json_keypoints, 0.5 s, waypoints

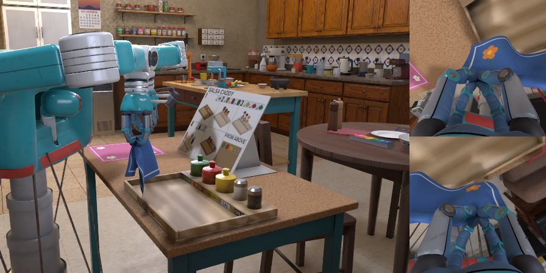R 353 -56 955, 3 -14 -99, -56 -82 10, 5, tips 0 -12 120, 8 0 121, 0 7 121, -5 0 119. L 327 98 957, -4 16 -99, 83 -55 -12, 4, tips 0 9 120, 9 0 120, 0 -8 120, -6 0 119. Base. Camera 667 -974 1183, -15 97 -21, 99 15 1
{"right": {"points": [349.5, -39.5, 1073.8, 359.8, -46.1, 953.7, 345.7, -66.7, 956.3], "thumb": [0.0, -11.7, 119.9], "index": [8.2, 0.0, 121.2], "middle": [0.0, 6.9, 121.3], "ring": [-4.7, 0.0, 118.9]}, "left": {"points": [331.3, 79.2, 1075.1, 336.4, 91.7, 955.3, 316.9, 104.6, 958.1], "thumb": [0.0, 9.0, 120.2], "index": [8.6, 0.0, 120.1], "middle": [0.0, -7.9, 120.3], "ring": [-5.6, 0.0, 118.7]}, "base": [0.0, 0.0, 0.000]}

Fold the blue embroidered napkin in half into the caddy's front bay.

{"right": {"points": [351.3, -40.2, 1073.6, 360.2, -48.8, 953.9, 349.0, -65.3, 955.9], "thumb": [0.0, 2.2, 111.5], "index": [-18.7, 0.0, 100.9], "middle": [0.0, -19.5, 101.0], "ring": [16.0, 0.0, 103.4]}, "left": {"points": [332.5, 77.8, 1074.7, 336.1, 91.3, 955.1, 319.5, 102.3, 957.5], "thumb": [0.0, -6.2, 109.7], "index": [-15.1, 0.0, 102.2], "middle": [0.0, 15.9, 102.3], "ring": [14.0, 0.0, 103.9]}, "base": [2.2, 5.1, -0.104]}
